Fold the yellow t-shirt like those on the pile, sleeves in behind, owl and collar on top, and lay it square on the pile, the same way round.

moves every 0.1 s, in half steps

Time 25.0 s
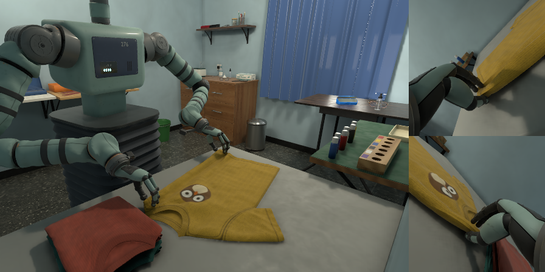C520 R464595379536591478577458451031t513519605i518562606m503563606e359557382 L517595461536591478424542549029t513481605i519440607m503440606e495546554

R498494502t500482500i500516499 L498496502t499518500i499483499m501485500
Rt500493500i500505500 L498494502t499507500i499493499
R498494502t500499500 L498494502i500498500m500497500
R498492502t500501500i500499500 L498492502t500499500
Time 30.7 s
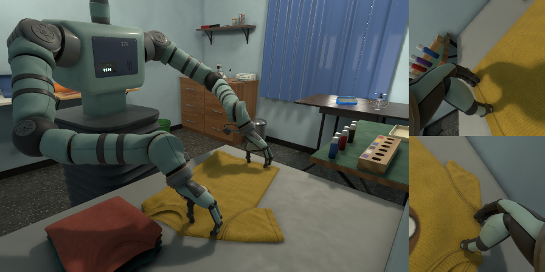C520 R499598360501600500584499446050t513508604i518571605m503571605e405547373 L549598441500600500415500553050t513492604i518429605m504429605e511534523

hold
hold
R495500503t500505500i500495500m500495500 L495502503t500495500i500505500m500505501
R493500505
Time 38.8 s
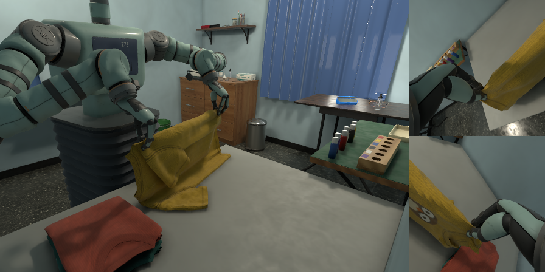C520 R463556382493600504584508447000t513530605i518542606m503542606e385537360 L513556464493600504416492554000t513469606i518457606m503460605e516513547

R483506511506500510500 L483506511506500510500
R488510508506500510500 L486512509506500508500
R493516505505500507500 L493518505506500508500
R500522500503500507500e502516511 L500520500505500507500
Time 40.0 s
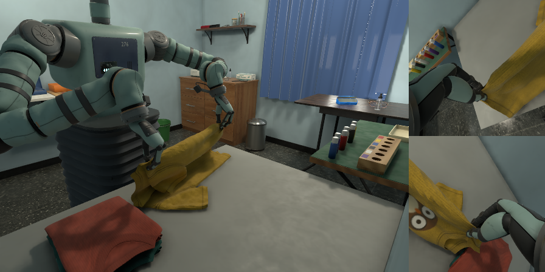C520 R467569380479597513582524448000t513529605i518542605m503542606e389542363 L517570461480597513418476552000t513469606i518458606m503460605e515520543

R519518488502500502500 L519518488502500502500
R519518490 L517518487502500502500
R517520489500500502500 L517520489502500502500
R517520489502500502500 L519520490502500502500
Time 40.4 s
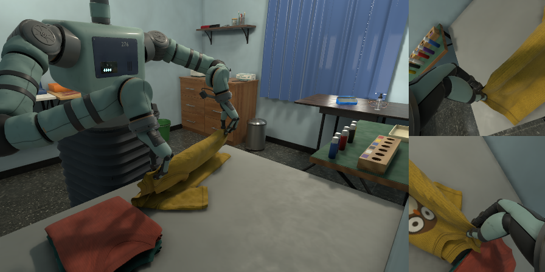C520 R471574377477596514581526448000t513529605i518542605m503542606e392544365 L521574459478596514419474552000t513469606i518458606m503460605e515523540

R517520489502500502500 L519518490502500502500
R517518487502500502500 L517518489502500502500
R517518487502500502500 L517520489
R517518487 L519520488502500502500
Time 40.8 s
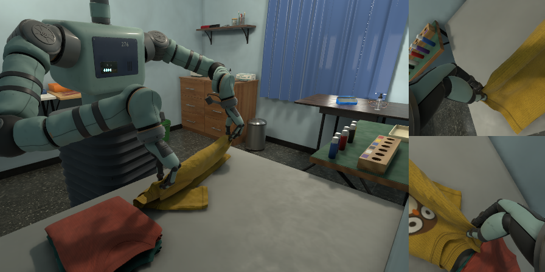C520 R475579375475596515581529449000t513529605i518542605m503542606e395544366 L525579456476596516419471552000t513469606i518458606m503460605e515525536

R519520488502500500500 L519518488
R519520490 L519518490
R514516491500500502500 L514516491500500500500
R512510492 L512512492
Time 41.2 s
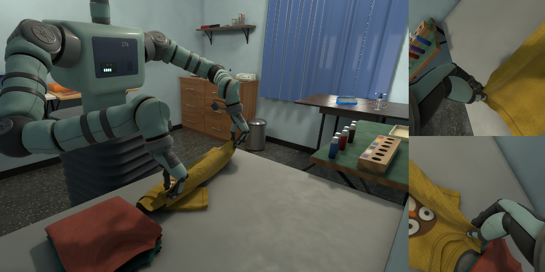C520 R480584372474595516580531449000t513529605i518542605m503542606e399545368 L529584453474595516420470551000t513469606i518458606m503460605e514527533

R508506494 L507506495500500500500
R505502497 L505502497
R500500500
hold
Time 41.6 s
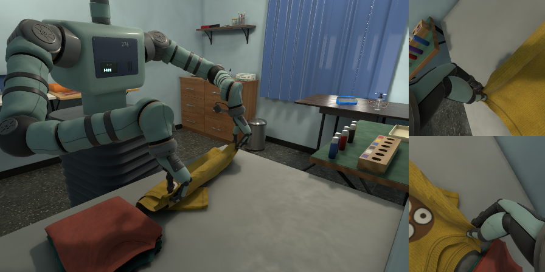C520 R481586371473595516580531449000t513529605i518542605m503542606e400545369 L531586452474595517420469551000t513469606i518458606m503460605e514528531

hold
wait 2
R500498500 L500498500
R500498498502500500500 L500500500502500500500
R503500497 L502502498502500502500
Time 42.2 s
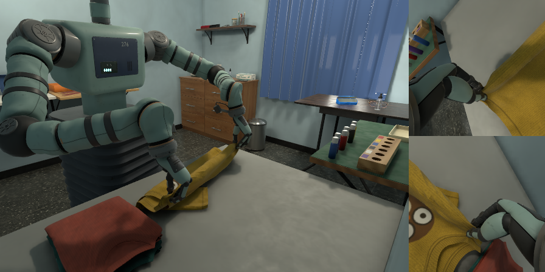C520 R481586371473595516580531449000t513529605i518542605m503542606e400545369 L531586452474595517420469551000t513469606i518458606m503460605e514528531

R505504495502502500500 L505504497
R509506496 L507506495502500502500
R512506494502500502500 L510508494
R512506490 L512508492
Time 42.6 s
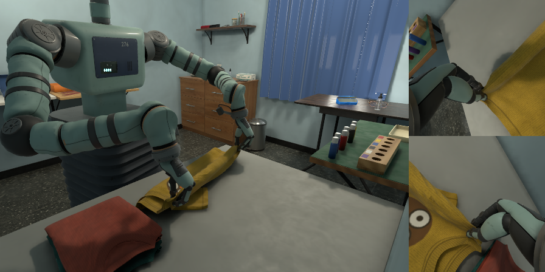C520 R483588369472594518579533449000t513529605i518542605m503542606e403545369 L533588451472594518420467551000t513469606i518458606m503460605e514529529

R514506491 L514506491
R514506491 L517504489500500500500
R515504489500500500500 L517504489
R517504489 L516506491500500500500
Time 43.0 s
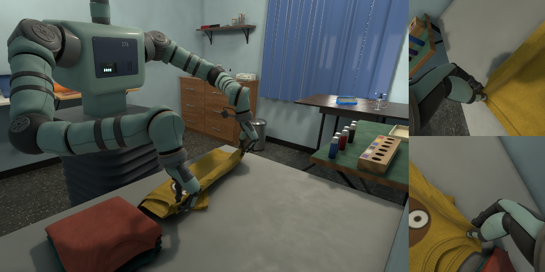C520 R487590367472594518579534449000t513529605i518542605m503542606e406544370 L537590449472594518420467551000t513469606i518458606m503460605e514530525

R517506489 L514506491
R517504489500500500500 L515504489500500500500
R514504491 L517504489502500502500
R514506491500500500500 L516506491
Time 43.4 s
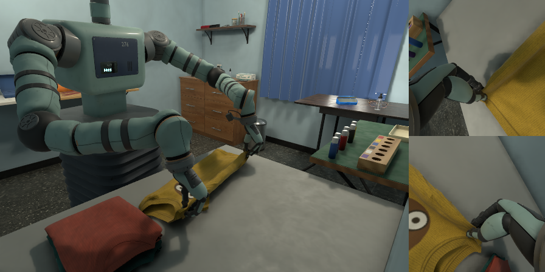C520 R491591365471594519579534449000t513529605i518542605m503542606e410543371 L541592446471594519421465550000t513469606i518458606m503460605e514530521

R514506491 L514506491
R514506491 L514506491
R514508491 L514508493
R512508492 L510508492
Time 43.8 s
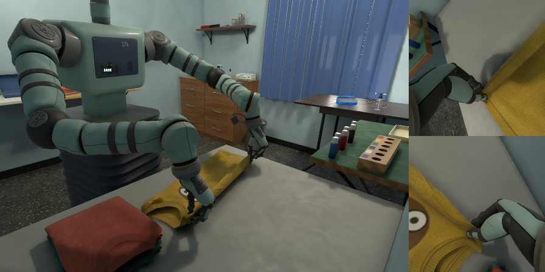C520 R495594362471594519579535450000t513529605i518542605m503542606e414542373 L544594444471594519421465550000t513469606i518458606m503460605e513530517

R508506494 L508506494
R505502497 L505502497
R502500500 L502500498
hold
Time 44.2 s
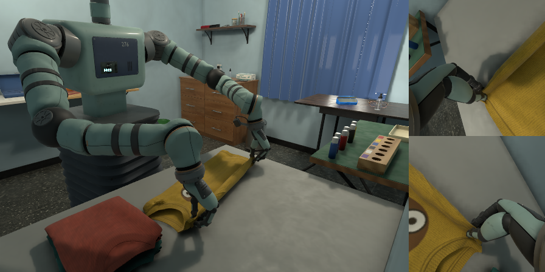C520 R496595361471594519579534449000t513529605i518542605m503542606e416541373 L546596443471594519421465550000t513469606i518458606m503460605e513531514

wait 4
R498496500t506542475m501485491 L500498502t506456473i496528483
Rt503530486i498484492m501495495 Lt503469484i498516491m501502497
R500496500t501501498i500510501m500514500 L500496500t500498497i500492500m500484501
Rt500480500i500525501m500525500 Lt500521499i500476500m500473501
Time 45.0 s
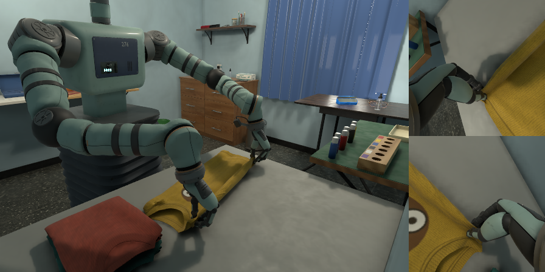C520 R496595361471594519579534449001t513531605i518544606m504545605e417541373 L546596443471594519421465550000t513467605i518455606m503456604e513531514

R500496500t500475500i500526500m499523500 L500494500t500527499i499473499m500476501
R500496500t500477500i500523498m500518499 L502494500t500526500i499477499m500481500
R500496500t500490499i500510498m500508499 Lt500512499i500490499m500491499
R500494500 L500494498t500503500i500498500m500496500
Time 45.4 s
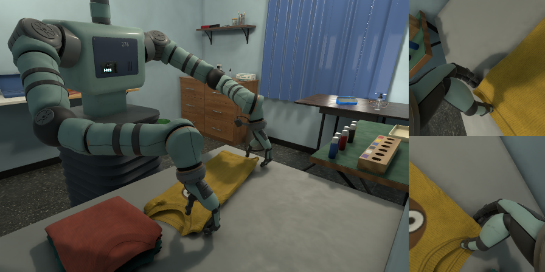C520 R497595361471594519579534449050t513508605i518571605m504570605e417541373 L547595442471594519421465550051t513493604i517429605m503430605e513531514

R502490498 L500490498498498498500
R502488498 L502488498
R502484498498500498500 L502484498498500498500
R502480498 L502480498
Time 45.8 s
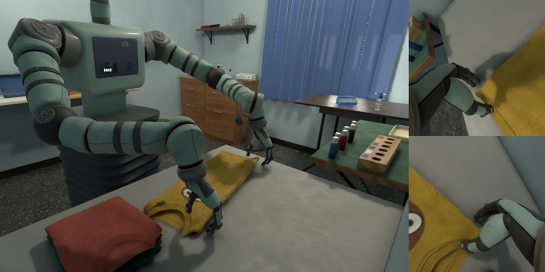C520 R498593360472594518579534449051t513507604i518571605m504571605e418540373 L548593442472594518420467550051t513493605i518429605m503429606e513530514

R500476500497500495500 L500478500497500495500
R500474502495500495500 L498474500495500493500
R498470502495500493500 L496470501495500493500
R498468502496500491500 L498468502495500493500
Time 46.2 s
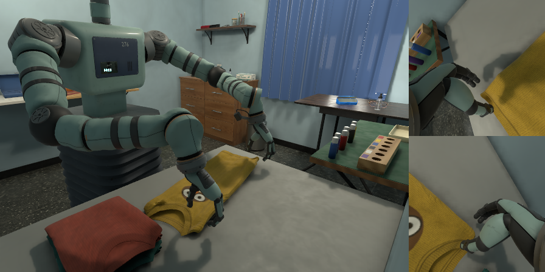C520 R498588360476596515581529448051t513507604i518571605m504571605e416540372 L548588441476596515419472551051t513492605i518429605m503429606e514528516

R497468505494500490500 L496468501494502490500
R496468507494502490500 L496468501494504490500
R494466507494504490500 L496468501494506490500
R493466511492504488500 L496466501492506488500
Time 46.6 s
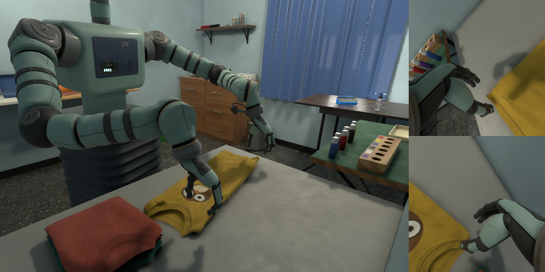C520 R498582361483598511582520446051t513507604i518571605m504571605e412540370 L548582441484598511418480554051t513492605i518429605m503429606e515527521

R493464513492506488500 L494464501490508488500
R491466512492506488500 L493464503492510490500
R494478509 L495478503495508493500
L498492502
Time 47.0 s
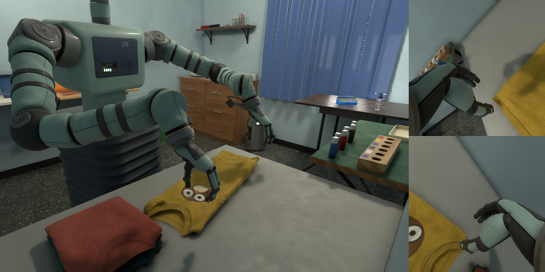C520 R497576363491599507581511442051t513507604i518571605m504571605e408542369 L547576441492599507421490560051t513492605i518429605m503429606e516525525

R498496500500500500500
hold
B500501499
B500506493
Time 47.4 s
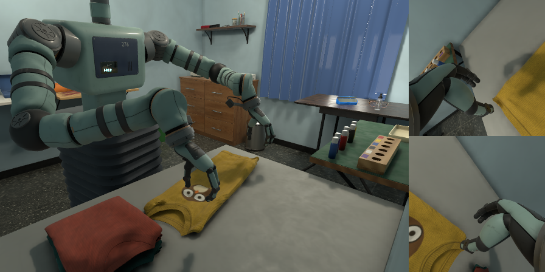C520 R497576363491599507581511442051t513507604i518571605m504571605e408542369 L548576441492599507421490560051t513492605i518429605m503429606e516525525

B501517482
R501496506 B501529469
B502540456
B503549446
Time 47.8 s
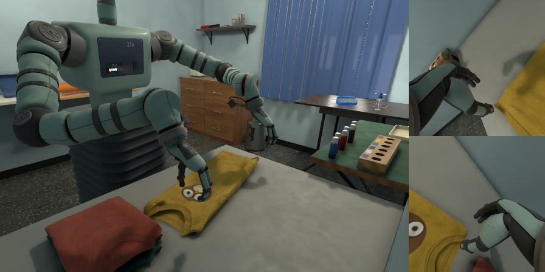C520 R492576364492599508576511435051t513507604i518571605m504571605e405542378 L550576437493599508427490567051t513492605i518429605m503429606e526525525

B504556439
B505561433
B505563430
B505563430
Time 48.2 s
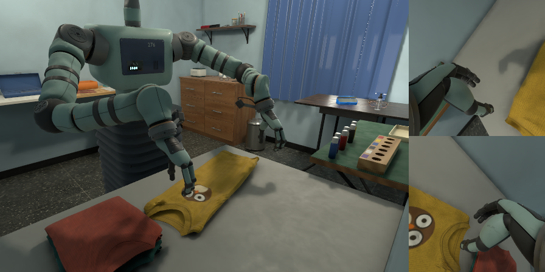C520 R484576369494599509561511422051t513507604i518571605m504571605e401542400 L555576430494599509442490580051t513492605i518429605m503429606e549525519

B505561433
B505557437
B504550445
B502541455
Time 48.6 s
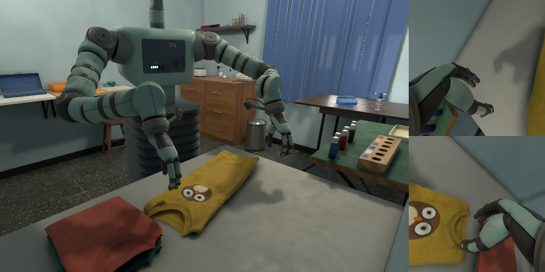C520 R478576375495599510545511411051t513507604i518571605m504571605e402542422 L559576421496599509458490590051t513492605i518429605m503429606e570525510

L494496499500500500500 B501531466
B501520478
L492494500
hold
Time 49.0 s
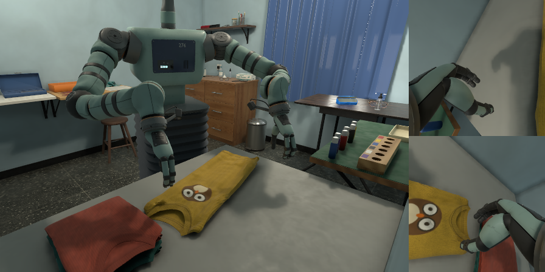C520 R476576378496599510538511408051t513507604i518571605m504571605e402542430 L560576418496599510465490593051t513492605i518429605m503429606e577525505

hold
hold
hold
hold
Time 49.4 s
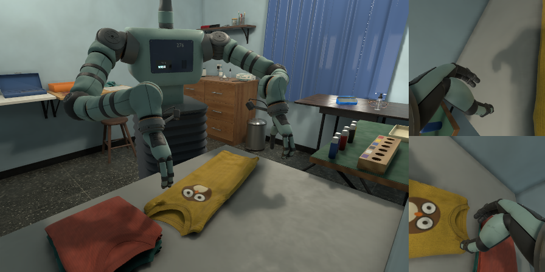C520 R475576377496599510539511408051t513507604i518571605m504571605e403542429 L559576417497599510465490593051t513492605i518429605m503429606e577525506

hold
hold
hold
R499498506500502500500 L494498501500504500500
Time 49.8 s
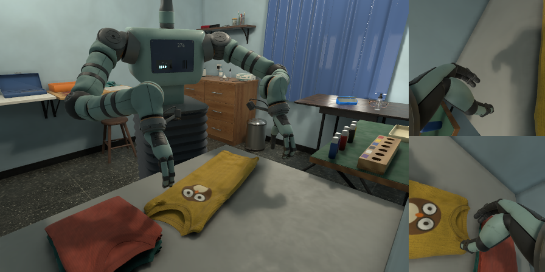C520 R475576378496599510539511408051t513507604i518571605m504571605e403542429 L559576417496599510465490593051t513492605i518429605m503429606e577525506

R502500511500504500500 L490498498500508500500
R506502518498508500500 L486500497498512500500
R509502525498510500500 L481504494498516500500
R511504531498514500500 L472506489498524500500
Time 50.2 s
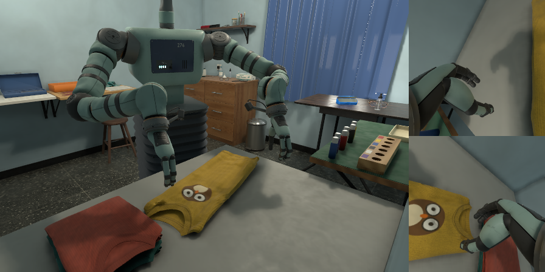C520 R477577381497599510534510406051t513507604i518571605m504571605e404544431 L556577416497600509473490596051t513492605i518429605m503429606e576526505

R514508538496518499500 L466506486496530499500
R515508540496518499500 L464508486496532499500
R515508540498518500500 L464508488496530499500
R515508540498520500500 L464506488496530501500
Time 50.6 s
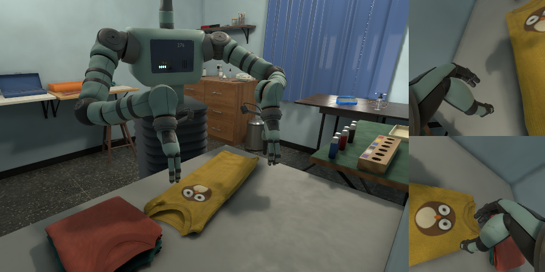C520 R480579389499600508520508402051t513507604i518571605m504571605e407549435 L549579413500600507496493600051t513492605i518429605m503429606e573528502

R517508541496520499500 L464506486498532502500
R515510542496518499500 L464508486498532502500
R515508542498518500500 L464508488496532501500
R515508540498518502500 L464508488496530499500
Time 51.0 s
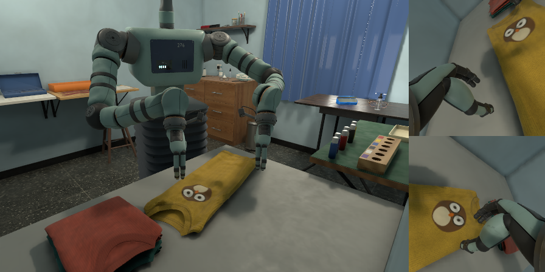C520 R484581398500600505506505400051t513507604i518571605m504571605e413554441 L541582409501600505520495598051t513492605i518429605m503429606e570529499

R515508540498518502500 L464508486498530502500
R515508540498518500500 L464506486498532502500
R515510540496520499500 L464506486496532501500
R515508540496520501500e532514530 L464508488496532501500
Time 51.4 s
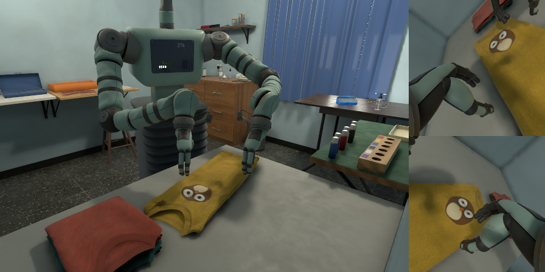C520 R488584406501600503491503400051t513507604i518571605m504571605e420559449 L534584406501600503543497590051t513492605i518429605m503429606e565530494

R515508540498518502500 L464508488498532502500
R515510540498518502500 L464506486498530502500
R516508538498518502500 L466506488498530502500
R513506534498516502500 L470506489498526502500
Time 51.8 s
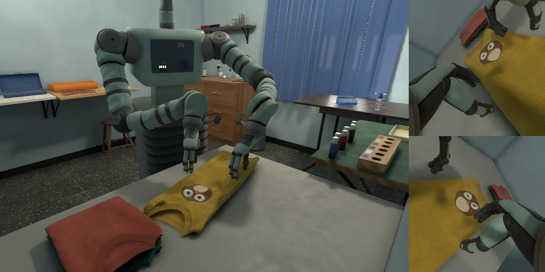C520 R491586414500600501477501403051t513507604i518571605m504571605e427562457 L526586403500600501563499577051t513492605i518429605m503429606e559531489

R510506527498512500500 L475504492498520502500
R506502520498508500500 L482502496498514500500
R503500513 L488500497500510500500
R501500506500502500500
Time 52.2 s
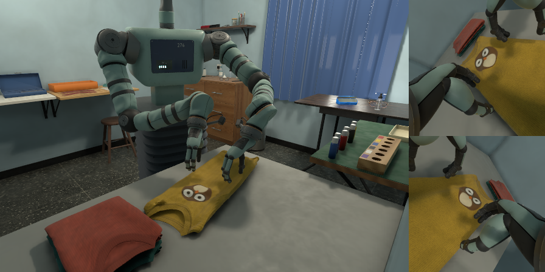C520 R493588419500600500471500404051t513507604i518571605m504571605e430564462 L522588401500600500572500569051t513492605i518429605m503429606e554532486

hold
hold
R500496502
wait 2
L498496502
hold
L497496503
hold
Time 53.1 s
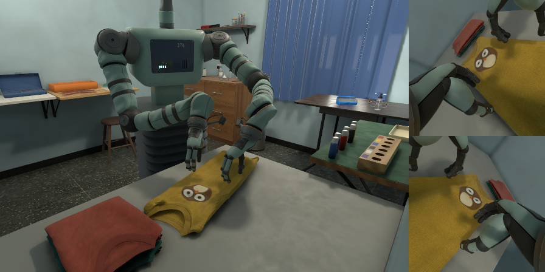C520 R493588419500600500470500405051t513507604i518571605m504571605e431564462 L522588401500600500572500569051t513492605i518429605m503429606e554532486

hold
R498498502 L498498502
R498502502 L498500502
R500506502 L498504502
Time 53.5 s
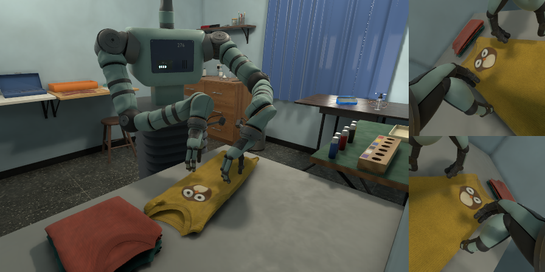C520 R493589419500600500470500405051t513507604i518571605m504571605e430564462 L522588401500600500572500569051t513492605i518429605m503429606e554532486

R500508500 L497510503
R500512500 L497512503
R500516502 L499514504498500500500
R500516502 L499516504
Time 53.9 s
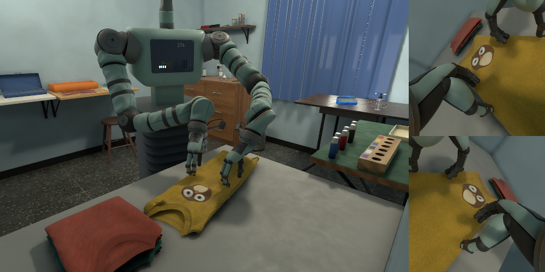C520 R493592419500600500470500405051t513507604i518571605m504571605e430564461 L522592401500600500572500569051t513492605i518429605m503429606e553533486

R500516500 L497518503
R500516500e495496487 L495518503
R500516502e497496487 L497516503
R500514500 L498512502
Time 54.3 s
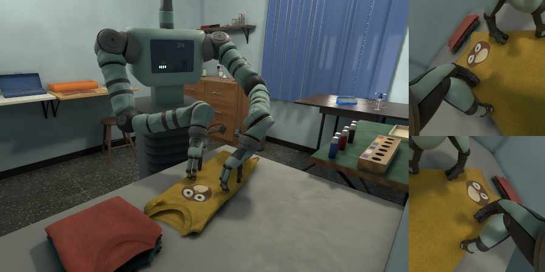C520 R494596419500600500470500405051t513507604i518571605m504571605e429563460 L521596401500600500572500569051t513492605i518429605m503429606e551535486

R500510500 L498510502
R500506502 L497506503
Rt500501500 L499502504
R500502502 L500502502t500499500
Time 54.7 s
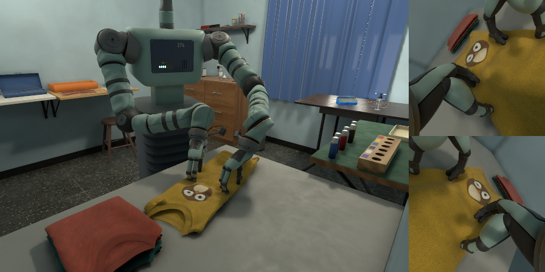C520 R494597419500600500470500405051t513508604i518571605m504571605e428563459 L521597401500600499572501569051t513492605i517429605m503429605e550536486

Ri500499501
hold
Lm501500500
hold
Rt500504501i500498500m500497501 Lt500497500i500503500m500503500
Rt500506500i500496499m500495500 Lt500495500i500505500m500505500
Rt500505500i500496500
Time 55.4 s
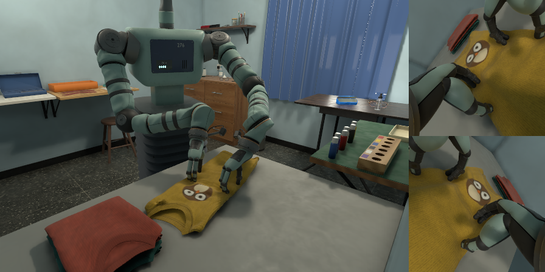C520 R494597419500600500470500405046t512510605i518569605m504568605e428563459 L521597401500600499572501569046t513491605i518432605m503432605e549536486

Ri500495500m500495500 Lt500495500i500505500m500505500
Rt500504500i500495500m500495500 Lt500496500i500505500m500505500
Rt500504500i500495500 Lt500496500i500505500m500505500
Rt500504500i500495500m500495500 Lt500496500i500505500m500505500
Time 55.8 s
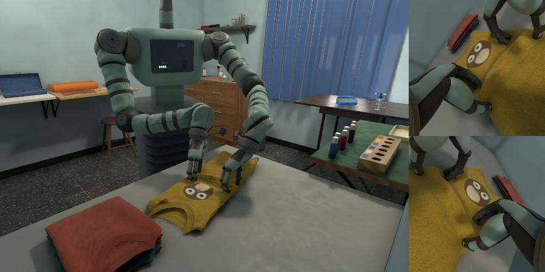C520 R494597419500600500470500404039t512512604i518564605m504564605e428563459 L521597401500600499572501569038t513487605i518436605m503437605e549536486

Rt501505500i500495500m500496500 Lt500495500i500505500m500505500
Ri500495500m500496500 Li500506500m500505500
Rt501505500i500495500m500496500 Lt500495500i500506500m500504500
Rt500505500i500495500m500496500 Lt500495500i500506500m500504500
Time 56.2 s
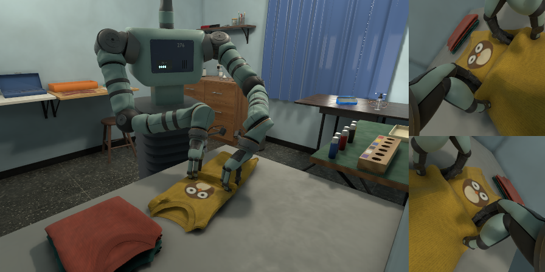C520 R494597419500600500470500404031t512515605i518559605m504559605e428563459 L521597401500600499572501569029t512484605i518442606m503443605e549536486

Rt500505500i500494500m500496500 Lt500495500i500506500m500504501
Rt500505500i500494500m500496501 Lt500494500i500506500m500504501
Rt500505500i500494500m500496501 Lt500494500i500507500m500505500
Rt500506500i500494500m500496500 Lt500494500i500507500m500506500
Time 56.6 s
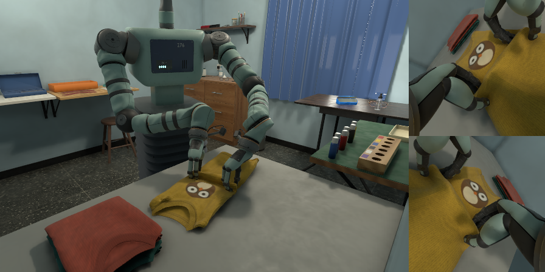C520 R494597419500600500470500404022t512519605i518553606m504554605e429563459 L521597401500600499572501569018t512479605i518448606m503448605e549536486

Rt500506500i500493500m500495500 Lt500494500i500507500m500506500
Rt500506500i500493500m500495500 Lt500493499i500508499m500505500
Rt501506500i499492499m500495500 Lt500493500i500508499m500506500
Rt501507500i499492499m500495500 Lt500493499i500508498m500506499
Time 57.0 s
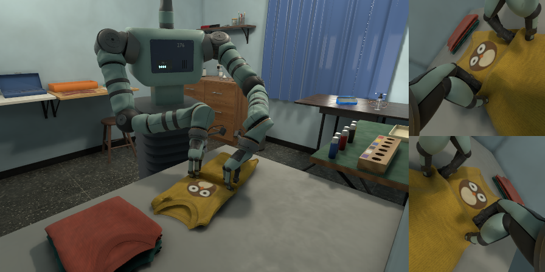C520 R494597419500600500470500405011t512524605i518547606m504549605e429563459 L521597401500600499572501569009t513475605i518454606m503453606e549536486

Rt500508500i500492499m500495500 Lt500493500i500508498m500506500
Rt500508499i500492498m500495500 Lt500497499m500506499
Rt500503499m500494500 Li499502499m500506499
Ri499497499m500494499 Lt501485496i498508497m500505497
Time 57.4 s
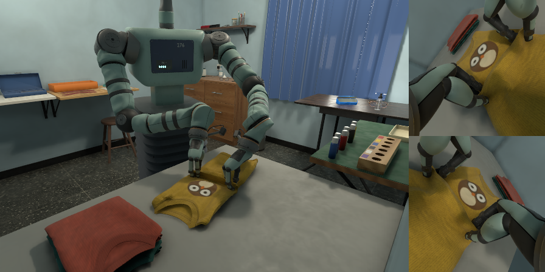C520 R494597419500600500470500405006t512525606i518543606m504545606e429563459 L521597401500600499572501569006t512476606i518458605m503457606e549536485

Rm500493499 Lt503469488i497517492m501509495
Rt501513497i499493498m500497498 Lt506457478i497524486m501513492
Rt503529489i498483492m500492495 Lt507455474i497526483m501514491
Rt505541479i497475486m501488492
Rt506543475i496473483m501486491 Lm500515491
